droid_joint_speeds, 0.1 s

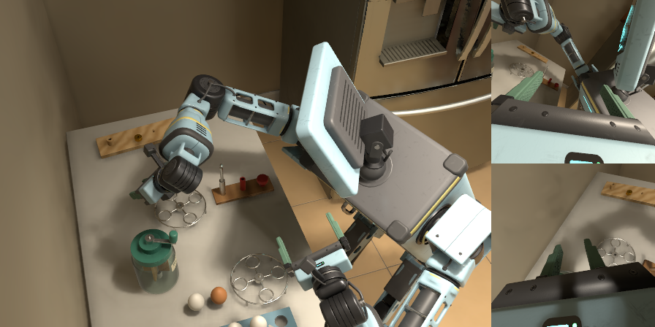R joints 155 42 -106 95 -110 114 110, 581 -382 254, 24 -69 -69, -95 -32 -1, 42. L joints 95 12 -14 105 -60 85 0, 409 45 368, -40 -91 -7, -86 35 36, 110. Torso joints 304. Base. Camera 954 520 1372, -42 -53 -74, -77 64 -1

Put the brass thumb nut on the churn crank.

[0.00, 0.08, -0.01, 0.07, -0.03, -0.01, 0.00, 0.62, 0.00, 0.00, 0.00, 0.01, 0.00, 0.00, 0.01, 0.00, 0.000, 0.003, -0.002, 0.00]
